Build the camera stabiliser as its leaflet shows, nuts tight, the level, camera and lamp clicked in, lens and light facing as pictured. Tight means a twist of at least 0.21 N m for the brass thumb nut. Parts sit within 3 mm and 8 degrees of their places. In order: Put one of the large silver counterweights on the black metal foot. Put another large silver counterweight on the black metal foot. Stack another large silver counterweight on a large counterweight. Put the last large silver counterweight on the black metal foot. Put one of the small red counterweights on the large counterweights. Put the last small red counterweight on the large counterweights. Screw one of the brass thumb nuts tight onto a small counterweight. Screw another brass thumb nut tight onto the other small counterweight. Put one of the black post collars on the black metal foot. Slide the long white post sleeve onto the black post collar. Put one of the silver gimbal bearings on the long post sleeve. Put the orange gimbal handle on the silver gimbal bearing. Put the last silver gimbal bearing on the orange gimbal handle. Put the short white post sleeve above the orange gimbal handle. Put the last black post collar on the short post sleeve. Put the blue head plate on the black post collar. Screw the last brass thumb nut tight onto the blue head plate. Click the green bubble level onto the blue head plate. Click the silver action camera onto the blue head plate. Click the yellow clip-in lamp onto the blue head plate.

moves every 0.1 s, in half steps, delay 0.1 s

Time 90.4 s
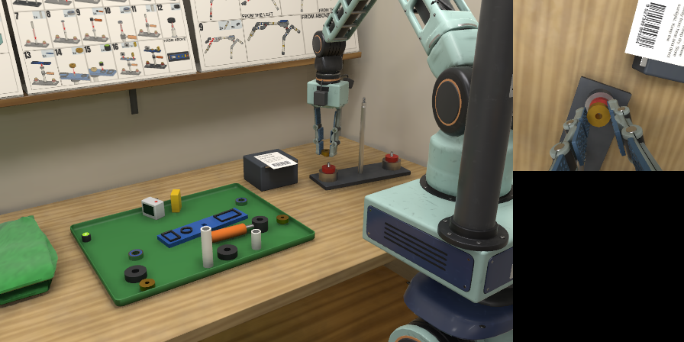C521 R546615583501600500417501556028e570495515

R507508510
R513514518
R512520516
R506522508
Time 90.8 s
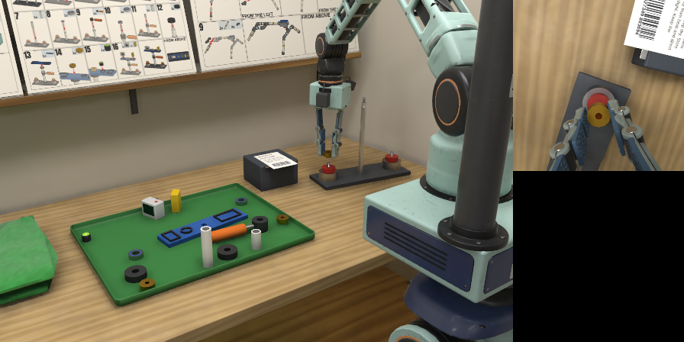C521 R548618586500600499417500556028e571498518

R502522501
R500522500
R500518500
R500514500e491506502
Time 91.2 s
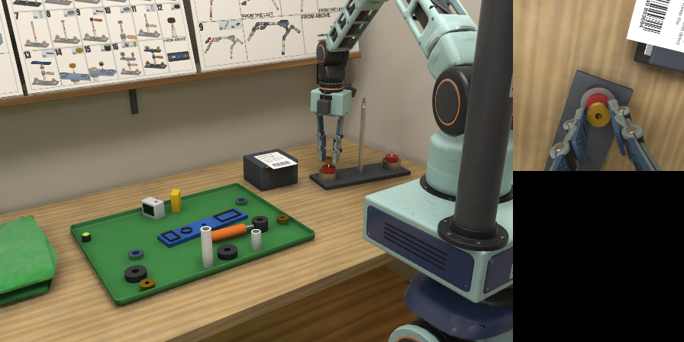C521 R548622586500600500417500556028e571500520

R500508500
hold
hold
R500504500500546500500
